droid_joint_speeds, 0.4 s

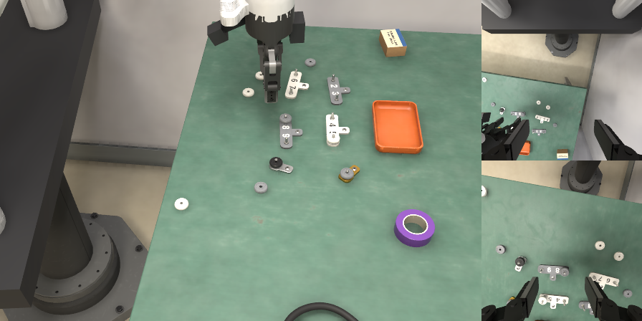R joints 44 48 67 73 -43 84 -161, 597 -211 111, 1 0 -100, -1 100 0, 65. L joints 39 31 0 41 0 108 141, 460 1 323, 0 0 -100, 0 100 0, 85. Camera 543 -953 730, 0 67 -74, 100 -3 -3

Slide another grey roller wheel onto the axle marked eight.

[0.17, -0.21, 0.11, 0.20, 0.15, 0.02, 0.02, 0.02, 0.00, 0.00, 0.00, 0.00, 0.00, 0.00, 0.00, 0.00]
